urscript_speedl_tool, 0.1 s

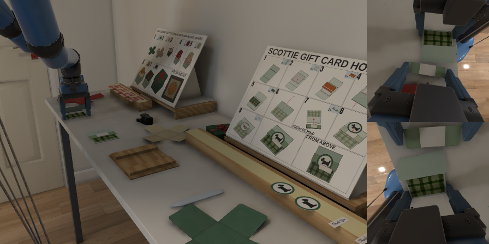R -427 437 1268, 0 100 0, 86 0 50, 86. L -460 428 1380, 22 82 -53, -92 0 -39, 88. Base. Camera 452, 0 35 94, 100 1 0

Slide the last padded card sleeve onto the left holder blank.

speedl(in_tool([0.000, 0.000, 0.000, 0.00, 0.00, 0.00]), a=5) # right
rq_move(34) # right
speedl(in_tool([-0.001, -0.002, 0.006, 0.00, 0.00, 0.00]), a=5) # left
rq_move(24) # left
set_base([0.000, 0.000, 0.00])
